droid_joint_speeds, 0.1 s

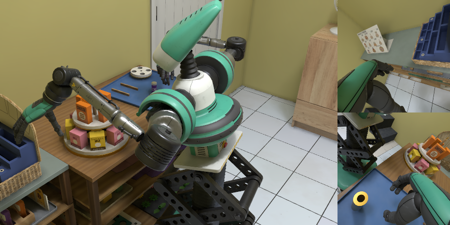R joints 96 97 -81 107 128 -92 -80, 357 -390 894, -10 -3 -99, -5 100 -2, 46, tips 15 16 124, 24 77 125, 7 76 124, -10 40 65, -21 39 59. L joints 73 123 -31 120 95 -82 44, 359 490 1089, -1 0 -100, -81 -59 1, 96, tips 15 12 123, 21 -106 124, 4 -106 125, -13 -107 122, -28 -104 102. Torso joints 165. Base. Camera -412 1175 1753, 38 -77 -52, -89 -45 2

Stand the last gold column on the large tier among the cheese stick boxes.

[0.57, 0.82, -0.52, 0.49, -0.01, 0.29, 0.10, 0.52, -0.010, -0.012, -0.003, 0.000, 0.018, -0.003, 0.000, 0.014, 0.005, 0.000, 0.000, 0.000, -0.009, 0.000, 0.005, 0.00, 0.00, 0.01, 0.00, 0.00, -0.01, 0.00, 0.00, 0.000, 0.000, 0.000, 0.000, 0.000, 0.000, 0.000, 0.000, 0.000, 0.000, 0.000, 0.000, 0.000, 0.000, 0.000, -0.002, 0.000, 0.000, 0.00]
